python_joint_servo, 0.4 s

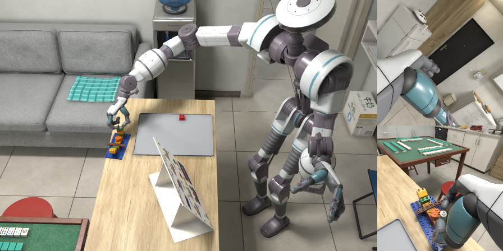R joints 68 63 -68 73 109 -31 -5, 781 -480 92, 3 45 -89, 100 0 4, 13, tips 24 34 133, 26 82 135, 9 54 92. L joints 32 17 35 138 -11 -78 94, 542 621 524, 96 21 -16, 22 -98 0, 119, tips 21 14 152, 30 -130 154, 6 -130 154. Torso joints 518. Base. Camera 1315 1076 1616, -39 -62 -68, -85 53 0
right.servo_j([1.184, 1.102, -1.189, 1.267, 1.910, -0.543, -0.085])
right.gripper.move(0.013)
right.move_thumb(0.024, 0.034, 0.133)
right.move_index(0.026, 0.082, 0.135)
right.move_middle(0.009, 0.054, 0.092)
left.servo_j([0.552, 0.299, 0.616, 2.413, -0.190, -1.368, 1.632])
left.gripper.move(0.119)
left.move_thumb(0.021, 0.014, 0.152)
left.move_index(0.030, -0.130, 0.154)
left.move_middle(0.006, -0.130, 0.154)
torso.move(0.518)
base.move(0.000, 0.000, 0.000)

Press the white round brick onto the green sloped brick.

right.servo_j([1.196, 1.214, -1.177, 1.407, 1.875, -0.561, 0.003])
right.move_middle(0.009, 0.054, 0.093)
left.servo_j([0.552, 0.299, 0.616, 2.415, -0.190, -1.368, 1.632])
left.move_thumb(0.021, 0.013, 0.152)
